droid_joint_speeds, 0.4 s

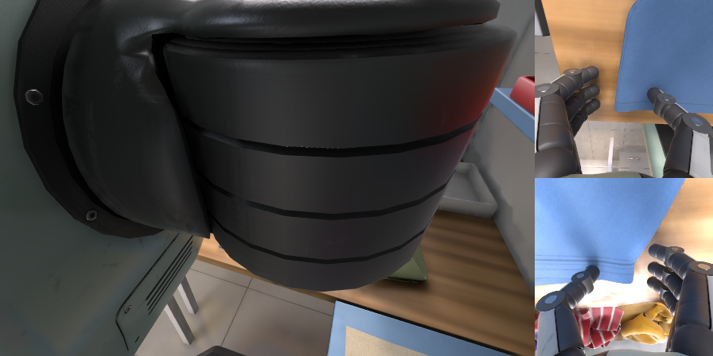R joints 90 -21 -121 45 -62 15 75, 604 140 24, 14 3 -99, 5 100 4, 59, tips 0 -40 145, 23 37 146, 0 37 146, -23 37 146. L joints 99 53 -126 135 -65 -16 -106, 339 243 18, 1 -1 -100, -6 -100 0, 59, tips 0 39 145, 23 -38 146, 0 -38 146, -23 -38 146. Torso joints 677. Base. Camera -34 -247 482, 77 27 -58, 30 -95 -5

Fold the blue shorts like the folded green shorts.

[-0.02, -0.02, -0.02, -0.04, 0.01, 0.00, -0.01, 0.53, 0.000, 0.000, 0.000, 0.000, 0.000, 0.000, 0.000, 0.000, 0.000, 0.000, 0.000, 0.000, -0.01, 0.00, 0.00, 0.00, 0.00, -0.01, 0.00, 0.52, 0.000, 0.003, 0.001, 0.000, 0.000, 0.000, 0.000, 0.000, 0.000, 0.000, 0.000, 0.000, -0.001, 0.000, 0.000, 0.000]
